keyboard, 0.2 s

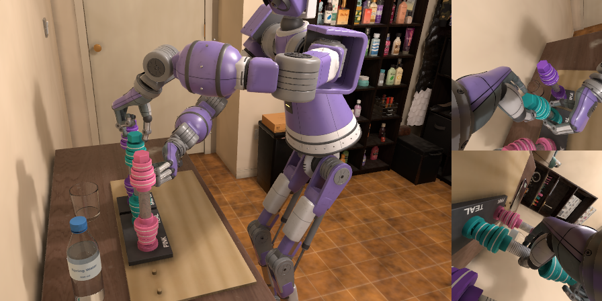R -214 519 919, -82 15 -55, 56 0 -83, 26, tips 15 25 125, 21 65 126, 4 66 125, -12 67 121. L -220 387 915, 1 100 -1, 91 -1 -41, 28, tips 15 -17 124, 15 -78 125, 7 -43 68, -10 -41 60. Base. Camera 677, 1 42 91, 100 -3 0

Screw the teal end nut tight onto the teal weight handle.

R> x4 L> a1 q19 index 0 2 1 middle 0 0 2 ring -1 1 4
